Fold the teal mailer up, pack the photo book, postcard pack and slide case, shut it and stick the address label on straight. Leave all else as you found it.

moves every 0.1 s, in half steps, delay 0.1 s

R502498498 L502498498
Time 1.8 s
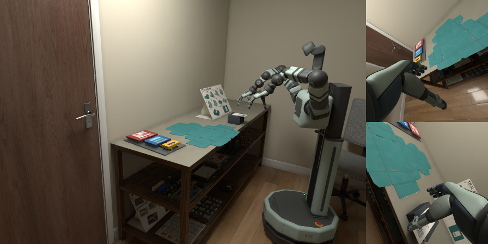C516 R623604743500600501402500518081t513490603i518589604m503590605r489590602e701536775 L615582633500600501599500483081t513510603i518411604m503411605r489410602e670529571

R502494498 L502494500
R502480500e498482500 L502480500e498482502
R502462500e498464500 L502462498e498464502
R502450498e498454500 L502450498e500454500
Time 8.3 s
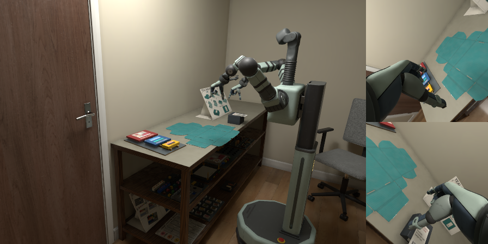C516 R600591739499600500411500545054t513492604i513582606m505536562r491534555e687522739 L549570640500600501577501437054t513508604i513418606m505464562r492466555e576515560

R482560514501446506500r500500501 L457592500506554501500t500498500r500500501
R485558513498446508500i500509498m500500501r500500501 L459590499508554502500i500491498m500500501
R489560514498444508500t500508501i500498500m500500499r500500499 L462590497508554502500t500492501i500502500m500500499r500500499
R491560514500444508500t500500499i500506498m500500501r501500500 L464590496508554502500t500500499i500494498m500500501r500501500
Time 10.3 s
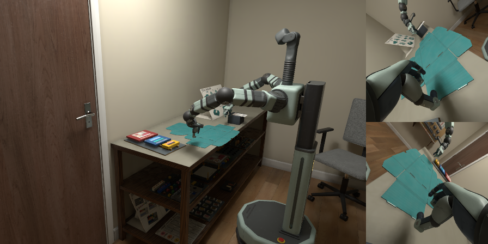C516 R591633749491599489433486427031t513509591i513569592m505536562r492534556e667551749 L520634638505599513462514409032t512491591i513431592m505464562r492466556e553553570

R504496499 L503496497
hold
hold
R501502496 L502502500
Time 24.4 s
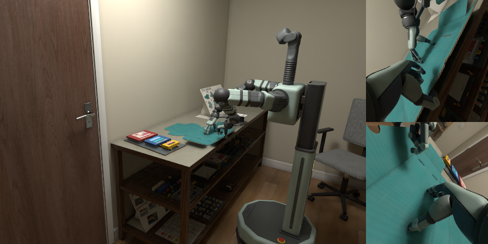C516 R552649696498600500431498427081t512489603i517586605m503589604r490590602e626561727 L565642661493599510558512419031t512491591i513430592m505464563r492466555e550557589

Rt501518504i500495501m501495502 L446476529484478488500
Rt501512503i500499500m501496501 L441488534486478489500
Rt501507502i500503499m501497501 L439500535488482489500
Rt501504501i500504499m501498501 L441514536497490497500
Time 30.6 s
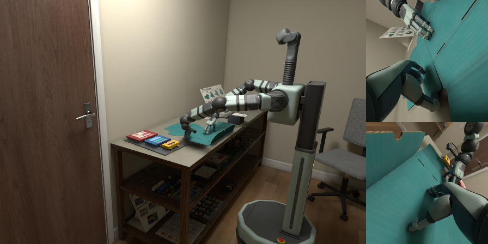C516 R552649696497600499431498427081t512489603i517587605m503587604r490590602e626561727 L505648669482596519460510409035t512494592i513430592m505464563r492466555e551571600

L513474517484500507500t502495498
L516474520484500507500
L519476523482500506500t502494497
L521478525480502508500t502493497
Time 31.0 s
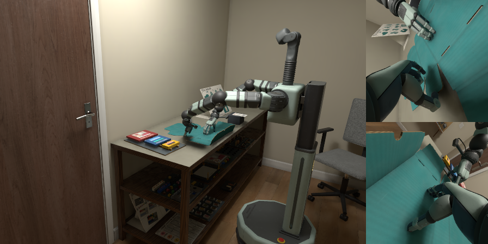C516 R552649696497600499431498427081t512489603i517587605m503588604r490590602e626561727 L506643671477597509460499408035t512494592i513430592m505464563r492466555e551563603

L522480528482502508500
L526484530482502506500t502493497
L525490532482500506500t502494497e515488542
L527496535480500506500
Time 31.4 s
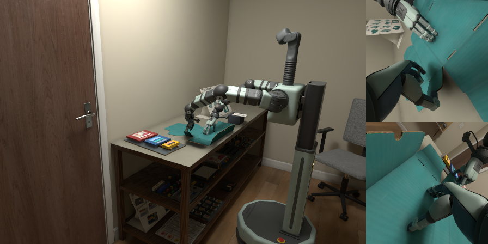C516 R552649696497600499431498427081t512489603i517587605m503588604r490590602e626561727 L508637674471596496460484410032t512492591i513430592m505464563r492466555e554555610

L525500532485502505500
L513494513500502498500
L498484491517500489500
L485484474525498487500t502500499
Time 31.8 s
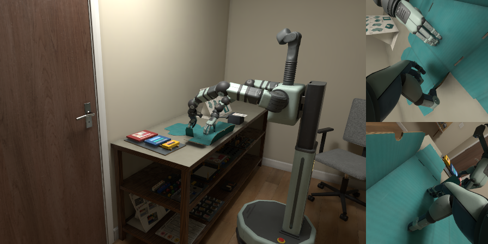C516 R552649696497600499431498427081t512490603i517588605m502588604r490590602e626561726 L512634679467593487461474412029t513488590i513430592m505464563r492466555e556552616

L482488471525500489500t500503501
L482496471523500491500t499505502
L483496476521500490500
L489498485514500493500t499503501
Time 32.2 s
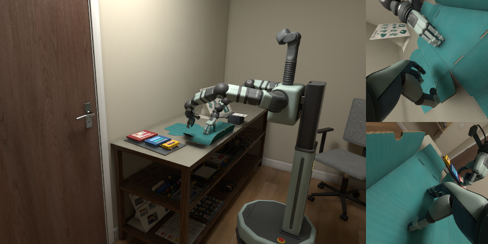C516 R552649696498600499431498427081t512490603i517587605m503588604r490590602e626561727 L509631674475597505459494409029t514488590i513430592m505464563r492466555e552553604

L495500495
hold
hold
hold
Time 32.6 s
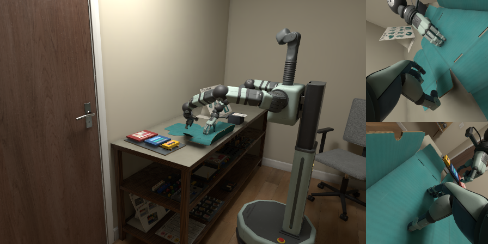C516 R552649696498600499431498427081t512490603i517587605m503588604r490590602e626561727 L507631672478597511459501409032t513491591i513430592m505464563r492466555e551555600

hold
Li500499501
Lt501503505i500495507m500499509r500501504
Lt502510511i502488512m499492527r499499521
Lt500516512i503485511m498468540r498477542
Lt499515507i504488505m498450532r498454543
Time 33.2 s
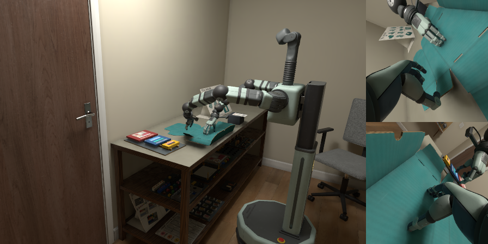C516 R552649696498600499431498427081t512490603i517587605m503588604r490590602e626561727 L507631672478597510459501409044t514497600i513421602m504461580r491468568e551555600

Lt499509501i503496501m499461517r499446525
Lt499504499i502498500m500476502r500466506
Lm500489499r500482498
hold
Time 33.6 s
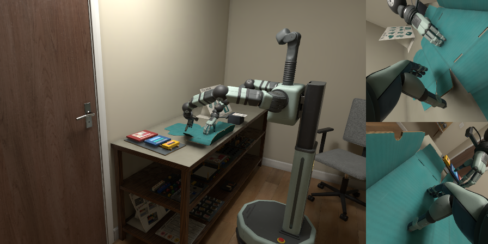C516 R552649696498600499431498427081t512490603i517587605m503588604r490590602e626561727 L507631672478597510459501409081t513510603i517415605m503416605r490416603e551555600

Lm500496500
L500502500503502497500t500498501i501500500m500501501r500501500
L501504496514506491500m500502500
L500508490524510485500t500496501i500502500m500504500r500502500
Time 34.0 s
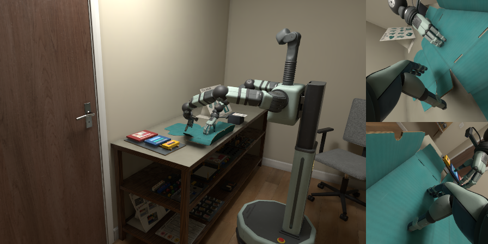C516 R552649696498600499431498427081t512490603i517587605m503588604r490590602e626561727 L507631672480597513458503409081t512510603i518413605m503412605r490411602e551556600

L497512485529512482500t500496501i500502500m500501500r500502500
L497518487526510483500i500498499m500501500r500500499
L498526491519504490500t500497500i500499499m500504500r500503500
L501530496513500497500t500495500i500499499m500505500r500505500
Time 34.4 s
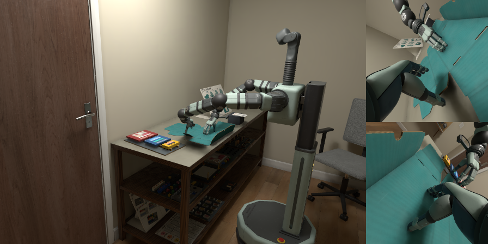C516 R552649696497600499431498427081t512489603i517587605m503588604r490590602e626561727 L507634670492595532453525415077t513506605i518418606m503414605r490413602e550566596

L502532500511498498500i500499499m500505500r500506500
L505528505509498498500t500495500i500501499m500505500r500505500
L511518513504500499500t500498500i500502499m500501500
L514508520t500494501i500496499m500502500r500503500
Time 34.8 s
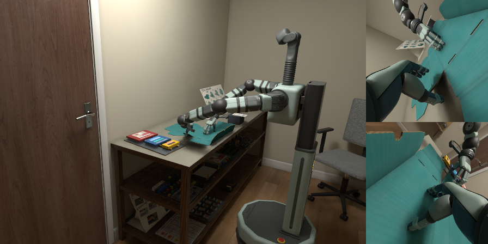C516 R552649696497600499431498427081t512489603i517587605m503588604r490590602e626561727 L508640670493592538454531417067t513500605i517422607m503420605r490420602e551574595

L516502522t500499500i500490498r500501500
L514496520498500500500t500497500i500493498m500505500r500504500
L513492517494500501500t500502499i500500498m500505500r500505500
L509490514489502502500t500502500i500507499m500505500
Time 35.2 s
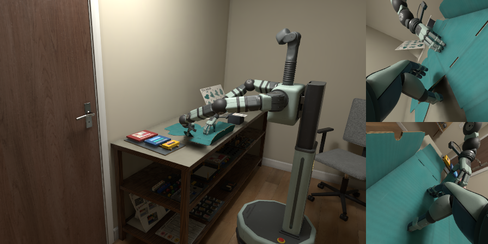C516 R552649696497600499431498427081t512489603i517587605m503588604r490590602e626561727 L511640674493593537454530417065t513498605i517417606m503423605r490423602e551574597

L508488512487502501500i500509500m500505500r500505500
L506488510485502501500i500510500m500505500r500505500
L506490510485502503500i500511500m500505500r500505500
L506490510485502503500t500501500i500511500m500505500r500505500
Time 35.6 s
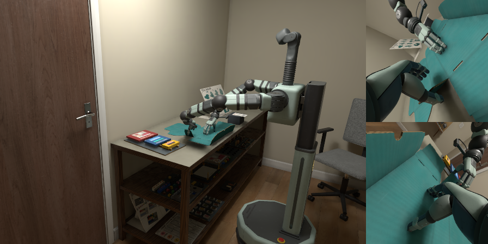C516 R552649696498600499431498427081t512489603i517587605m503588604r490590602e626561727 L512638676493596529453522415059t513500605i517428606m503429605r490429602e551569600

L506492510484500500500i500504500m500505500r500505500
L506494510484500500500i500504500m500505500r500505500
L506496508487500501500i500504500m500505500r500505500
L505494507489500502500i500505500m500505500r500505500
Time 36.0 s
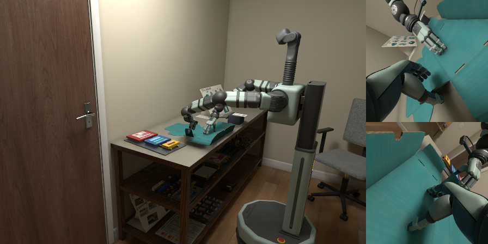C516 R552649696497600499431498427081t512489603i517587605m503588604r490590602e626561727 L513636678492598518452512413054t512501605i517436605m503435605r490435602e552565605

L503496505489502502500i500506500m500505500r500505500
L501498504489502502500i500506500m500505500r500505500
L502500502494500501500m500505500r500505500
L502498500496500501500i500505500m500505500r500505500
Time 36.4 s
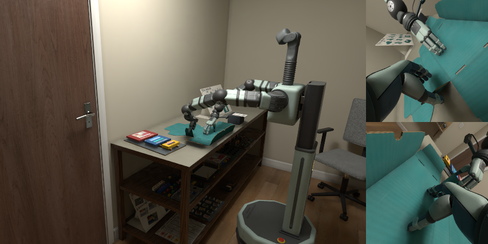C516 R552649696498600499431498427081t512489603i517587605m503588604r490590602e626561727 L514636679491599511451505413047t513502605i517443606m503441605r490441602e553562609

Lm500505500r500505500
L500500498496500499500t500495500i500503499m500500499r500506500
L500500498496500499500t500488501i500505498m500501499
L500498498496500501500t501486501i500505498
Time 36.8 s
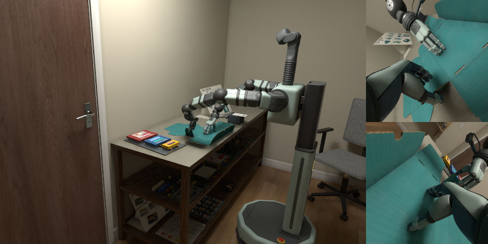C516 R552649696498600499431498427081t512489603i517587605m503588604r490590602e626561727 L514635678491599509452503413041t512500605i517447605m503445605r490447602e553562610

L500498498t501482500i500507498m500503499
L500498498498500500500t501490500i500503499m500502499
L498500498496500499500t500491499i500503499
Li500502499
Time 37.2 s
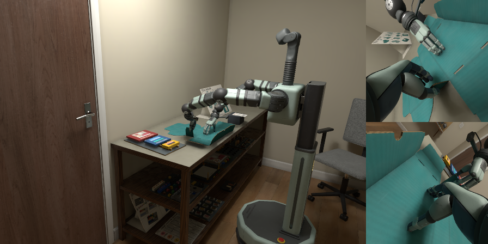C516 R552649696498600499431498427081t512489603i517587605m503588604r490590602e626561727 L514635677491599507451501413021t513484605i517454603m503447604r490449602e553561610

L500500500t501485495i500511498m500512499r499502500
Lt501486496i499513498m500513499r499505500
Lt501488496i499512498m501512499r500508500
Lt500491498i499510498m501508499r500510500
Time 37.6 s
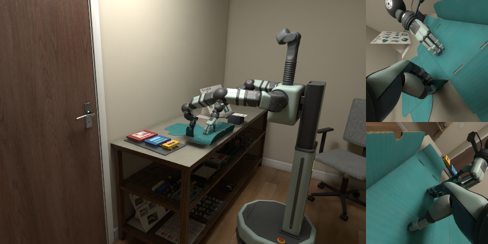C516 R552649696498600499431498427081t512489603i517587605m503588604r490590602e626561727 L514635677491599506451501413003t514474603i517461602m503456603r489451602e553561611

Lt501489497i500510496m501506499r500508500
Lt501487496m500506499
Lt501485495i499508496
L505500497m500504500
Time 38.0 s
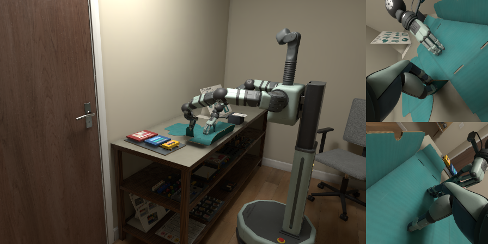C516 R552649696497600499431498427081t512489603i517587605m503588604r490590602e626561727 L514635677491599506451501413000t513475603i517465603m504463603r489461602e553561611

L519496490497500497500t501483494
L535494481495500493500t502482494
L544498477494498490500
L547506476494494490500m500505497r501503499
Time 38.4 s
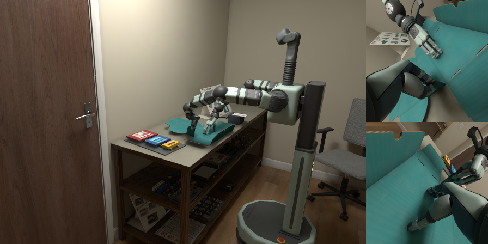C516 R552649696498600499432498427081t513489603i517587605m504588604r490590602e626561727 L518634675493600504452500412000t511475603i517465603m504463605r489461602e553557608

L548516480494490490500e493496468
L547524484496486491500t507483495
L542534487495478493500
L537540492497472495500
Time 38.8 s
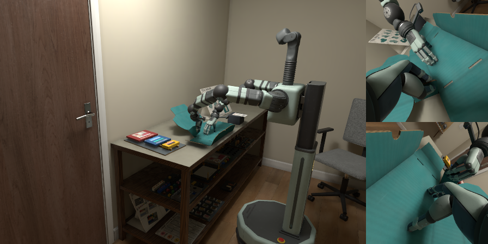C516 R552649695498600499432498427081t512489603i517587605m505588604r490590602e626561727 L526636672498600502459501409000t509475603i517465603m503463605r489461603e551554601

L530542496497466495500
L522540501499466496500t508483494r501502499
L514540501498478498500
L506540499498490498500
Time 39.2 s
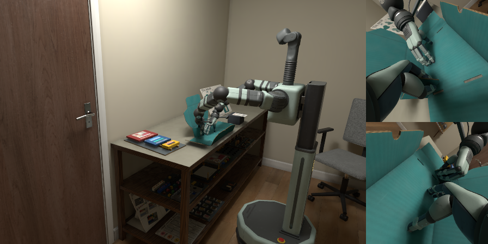C516 R552649695498600499432498427081t512489603i517588605m505588604r490590602e626561727 L532642672499600501480501402000t511475603i518465603m503463605r490461603e550556595

L502538498
L500536498
L498526498
Lt503484495m501505497r499500500
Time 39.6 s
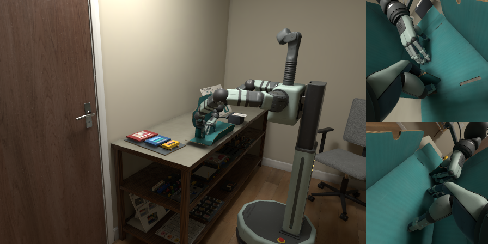C516 R553649695498600499432498427081t512490603i517588605m504589604r490590602e626561726 L532647672499600501482501402000t515475603i518465603m503464604r490462602e550560596

hold
hold
R506506499m499501501 Lt503479492i498511494m499506497
R509486498t501499500i500503499m499502501r500501499 Lt505467483i497518488m499509494r501502499
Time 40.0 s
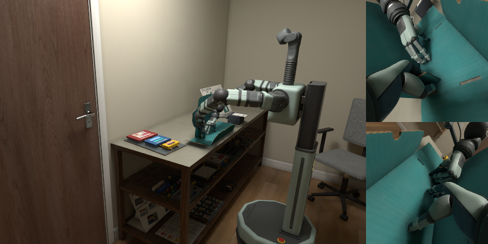C516 R553649695498600499432498427081t512490603i517588605m504589604r490590602e626561726 L532647672500600501482501402000t515475603i518465603m506464604r489462602e550560596

R515470499t501496498i500505498m500503499r500503498 Lt503464480i496520487m500510494r502506497
R519460506500502500500t500499500i500501500m500499500r500499500 Li497520486m501511493
R527468518497516497500t500498499i500502499m500502499r500502499 Lt503464480
R529478527495530497500t500501501i501500500m500500501r500500501
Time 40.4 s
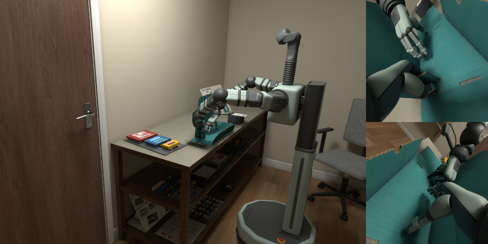C516 R556643696500600500430500428081t512488603i517590604m503591604r490591601e629556729 L532647672500600501482501402000t515474603i517465603m504464604r490463602e550559596

R528484531495536497500t500499500i500502499m500501500r500501500e543492536
R530486531493538496500t500501500i501500500m500499500r500499500
R530488531493538496500m500499500r500499500
R527490533493538496500t500502501i500498501m500498501r500498501
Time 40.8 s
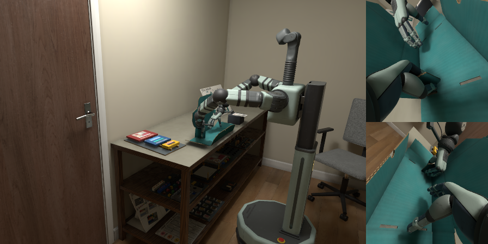C516 R563640703502600495414499450081t512488602i518591603m503591605r490591601e638553736 L532647673500600501482501402000t515474603i517465603m504464604r490463602e550560596

R525492532493538494500r500499501
R525492532493538494500
R525494532492538498500
R527498535492538500500
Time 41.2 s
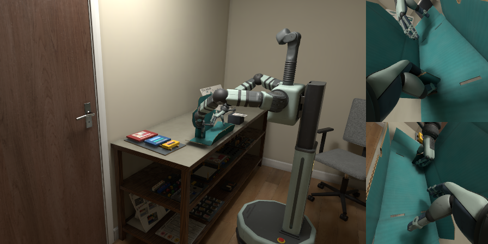C516 R568638710502599489403500476081t513490603i518589604m503589606r490590602e646551741 L532647673500600501482501402000t515474603i517465603m504464604r490463602e550560596

R525500536491538502500
R523502536491536502500
R521502535489536502500e537512517
R521504535490538500500e534512514
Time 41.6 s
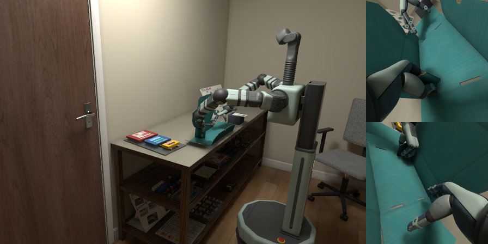C516 R573638717497598483400498503081t513490603i518589604m503589606r490590602e655552746 L532647673500600501482500402000t515474603i517465603m504464604r490463602e550560596

R521504533490538500500e532510511
R523504534491538502500e532514511
R523502536491538502500
R520502537489536502500
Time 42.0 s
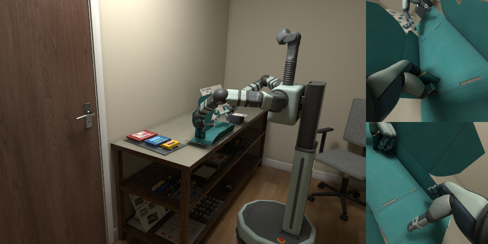C516 R578638725490597477405498531081t513490603i518589604m503589606r490590602e663555748 L532647673500600500482500402000t515474603i517465603m504464604r490463602e550560596

R512502540490536500500
R497502540492534500500
R470500542496522501500
R449502536
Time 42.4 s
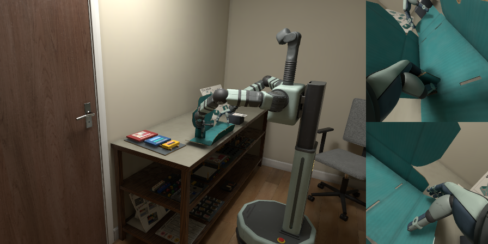C516 R579638733483595474416500554081t513490603i518589604m503589606r490590602e667556750 L532647673500600500482500402000t514474603i517465603m504464604r490463602e550560596

R444500495
R457500453
R494500437
R524500438e502500500
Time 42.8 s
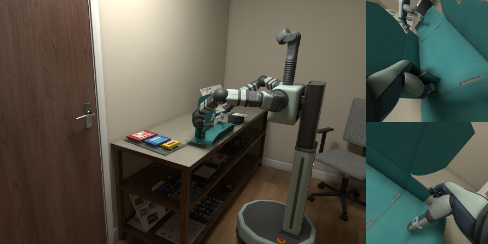C516 R569638730483595474417500555081t513490603i518589604m503589606r490590602e657556747 L532647673500600500482500402000t515474603i517465603m504464604r490463602e550559596

R520500439e494506499
R493500433
R471500428
R471500436
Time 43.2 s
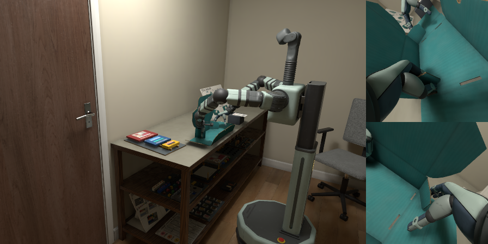C516 R571638717482595474417500555081t513490603i517589604m503589606r490590602e654556746 L532647673500600500482500402000t514474603i517465603m504465604r490463602e550560596

R504500484
R541502536i505498501
R565502568
R570500573i501500500
